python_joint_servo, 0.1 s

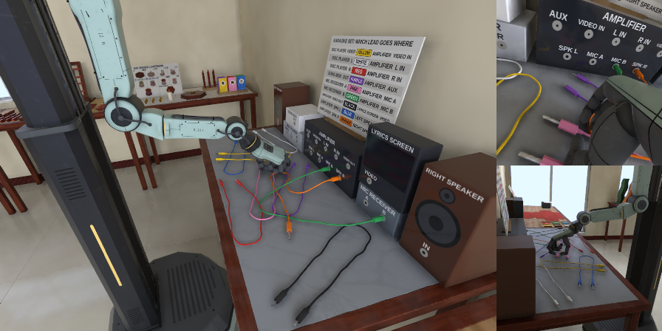R joints 10 -10 90 1 -40 26, 519 -42 802, 15 26 -95, 86 -52 0, 11, tips 22 35 128, 23 78 130, 8 52 90, -14 48 80. Torso joints 803. Base. Camera 136 -816 1310, 29 82 -49, 93 -37 -6
arm.servo_j([0.181, -0.178, 1.579, 0.018, -0.701, 0.453])
arm.gripper.move(0.011)
arm.move_thumb(0.022, 0.035, 0.128)
arm.move_index(0.023, 0.078, 0.130)
arm.move_middle(0.008, 0.052, 0.090)
arm.move_ring(-0.014, 0.048, 0.080)
torso.move(0.803)
base.move(0.000, 0.000, 0.000)

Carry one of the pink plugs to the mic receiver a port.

arm.servo_j([0.169, -0.173, 1.562, 0.008, -0.688, 0.471])
